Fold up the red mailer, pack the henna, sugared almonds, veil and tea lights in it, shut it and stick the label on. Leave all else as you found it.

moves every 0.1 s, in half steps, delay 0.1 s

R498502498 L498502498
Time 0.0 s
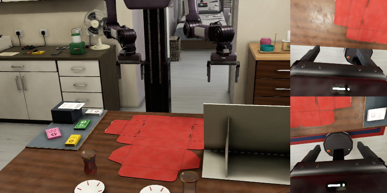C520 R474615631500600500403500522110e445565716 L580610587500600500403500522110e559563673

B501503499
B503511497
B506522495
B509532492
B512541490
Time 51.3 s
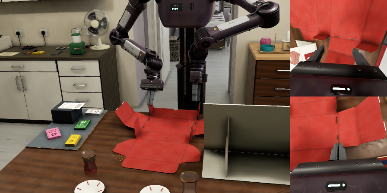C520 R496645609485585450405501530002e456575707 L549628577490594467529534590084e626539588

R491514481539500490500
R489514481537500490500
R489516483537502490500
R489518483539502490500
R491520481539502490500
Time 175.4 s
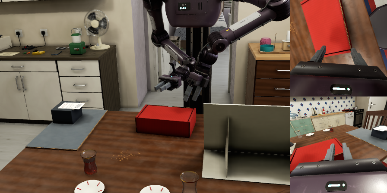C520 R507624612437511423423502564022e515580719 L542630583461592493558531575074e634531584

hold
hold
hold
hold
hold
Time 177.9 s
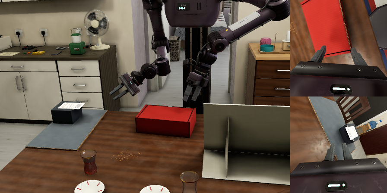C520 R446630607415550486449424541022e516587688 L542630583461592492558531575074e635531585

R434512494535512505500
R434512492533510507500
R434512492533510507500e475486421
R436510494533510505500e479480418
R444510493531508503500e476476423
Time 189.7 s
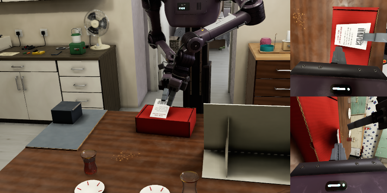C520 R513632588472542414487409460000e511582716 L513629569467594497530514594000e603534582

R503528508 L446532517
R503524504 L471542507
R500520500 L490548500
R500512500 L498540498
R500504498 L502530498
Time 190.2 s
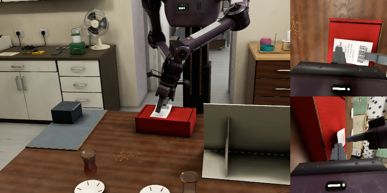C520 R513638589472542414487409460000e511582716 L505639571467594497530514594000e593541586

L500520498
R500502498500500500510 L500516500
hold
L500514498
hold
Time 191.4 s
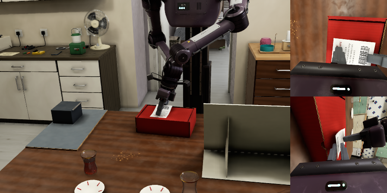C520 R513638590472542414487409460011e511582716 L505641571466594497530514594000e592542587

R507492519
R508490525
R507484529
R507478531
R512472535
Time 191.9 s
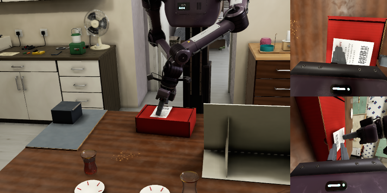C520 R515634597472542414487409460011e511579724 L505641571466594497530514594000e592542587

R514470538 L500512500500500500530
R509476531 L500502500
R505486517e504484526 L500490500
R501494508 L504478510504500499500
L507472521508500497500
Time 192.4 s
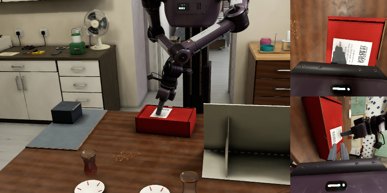C520 R518627605472542414487409460011e511575731 L505639572467594497530514594009e594541586

L515482542512500496500
L517494558515500496500e515496496
L516510550515500496500
L509520531512500496500
L504526514
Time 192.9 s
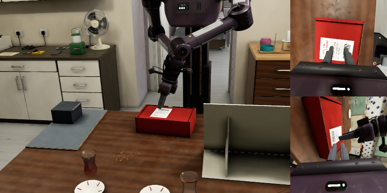C520 R518627606472542414487409460011e511574731 L509637584470595508530502595030e596541586

L501526504
L500524498
L499518496
hold
L500510498
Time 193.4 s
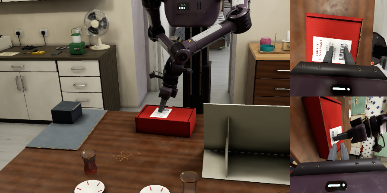C520 R518627606472542414487409460011e511574731 L509641585470595509530500595030e595543587

hold
hold
hold
R500502498500500500540 L500498498
R500502498500500500540 L500484498
R500502498500500500540 L498456498
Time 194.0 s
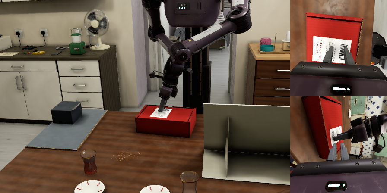C520 R518627605472542414487409460019e511574731 L509638585471595509530500595030e596542586

R500502498500500500540 L500436498
R500502500502500500534 L502432498
L506440497500500500530
R500502498500500500500 L522460501e530474487
L543478501
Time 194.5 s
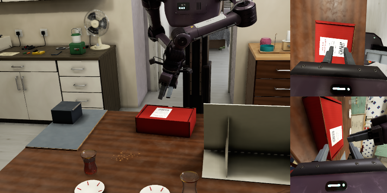C520 R518627606472542414487409460060e511574731 L512623585470595509530501595034e602534582

L563484502
L575484502
L580482504
L578482504
L573484503
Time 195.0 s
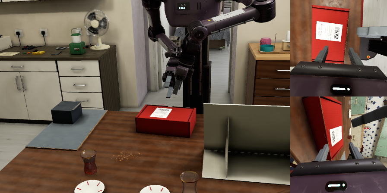C520 R518627606472542414487409460060e511574731 L532618586470595509530501595060e623531582

L569486503e566478510
L551490502e552484510
L531494501e530490507
Le515496504
L502502498
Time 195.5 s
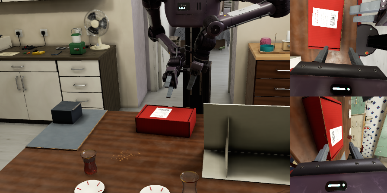C520 R518627606472542414487409460060e511574731 L544615587470595509530501595060e635528584

hold
hold
hold
hold
hold
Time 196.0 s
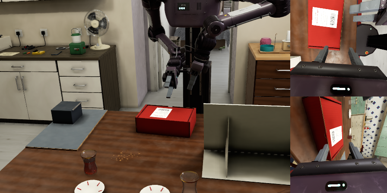C520 R518627606472542414487409460060e511574731 L544615587470595509530500595060e635528584

R500502498
hold
hold
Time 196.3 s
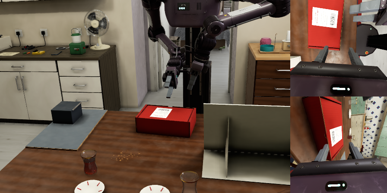C520 R518627606472542414487409460060e511574731 L544615587470595509530500595060e635528584

hold
hold
hold
hold
hold
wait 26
done
